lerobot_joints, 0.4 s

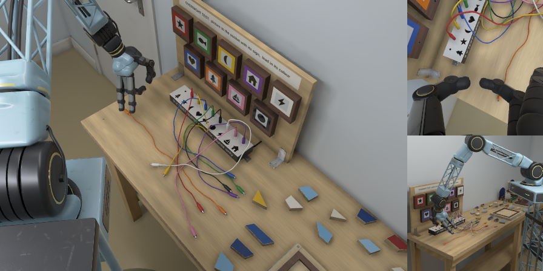R joints -1 63 -7 93 -37 35 -111, 727 -175 123, -9 -44 -89, -79 58 -20, 17, tips 0 -22 158, 30 123 159, 0 19 160, -30 125 157. Torso joints 821. Base. Camera -302 -284 1156, 60 -6 -80, -10 -99 0
{"j1.pos": -0.7, "j2.pos": 63.0, "j3.pos": -6.9, "j4.pos": 92.6, "j5.pos": -37.5, "j6.pos": 35.1, "j7.pos": -111.0, "grip.pos": 11, "thumb_x.pos": 0.0, "thumb_y.pos": -21.7, "thumb_z.pos": 157.9, "index_x.pos": 30.3, "index_y.pos": 123.0, "index_z.pos": 158.6, "middle_x.pos": 0.0, "middle_y.pos": 18.8, "middle_z.pos": 160.3, "ring_x.pos": -30.3, "ring_y.pos": 124.7, "ring_z.pos": 157.0, "t1.pos": 820.6, "forward.pos": 0.0, "left.pos": 0.0, "turn_left.pos": 0.0}

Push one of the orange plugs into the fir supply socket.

{"j1.pos": 13.9, "j2.pos": 58.2, "j3.pos": 5.7, "j4.pos": 102.4, "j5.pos": -32.1, "j6.pos": 15.9, "j7.pos": -114.6, "grip.pos": 11, "thumb_x.pos": 0.0, "thumb_y.pos": -21.8, "thumb_z.pos": 158.5, "index_x.pos": 30.3, "index_y.pos": 124.7, "index_z.pos": 157.0, "middle_x.pos": 0.0, "middle_y.pos": 19.5, "middle_z.pos": 160.0, "ring_x.pos": -30.3, "ring_y.pos": 124.9, "ring_z.pos": 157.2, "t1.pos": 820.5, "forward.pos": 0.0, "left.pos": 0.0, "turn_left.pos": 0.0}
